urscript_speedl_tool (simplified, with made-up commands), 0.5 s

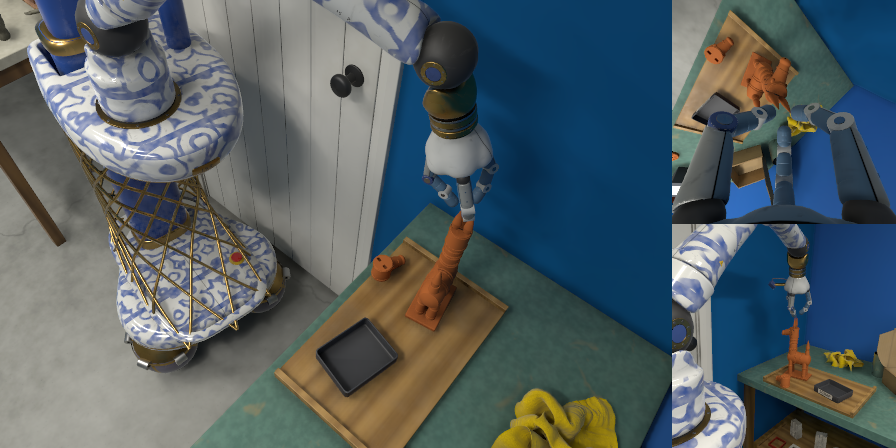R 216 603 490, 31 95 -9, 81 -31 -50, 21, tips 0 -19 146, 16 9 146, -16 10 146. Camera 883, 3 80 59, 100 -4 0

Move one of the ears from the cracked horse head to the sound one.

speedl(in_tool([0.001, -0.009, 0.028, 0.00, 0.00, 0.00]), a=5)
rq_move(211)
set_thumb([0.000, 0.000, 0.000])
set_index([0.000, 0.000, 0.000])
set_middle([0.000, 0.000, 0.000])
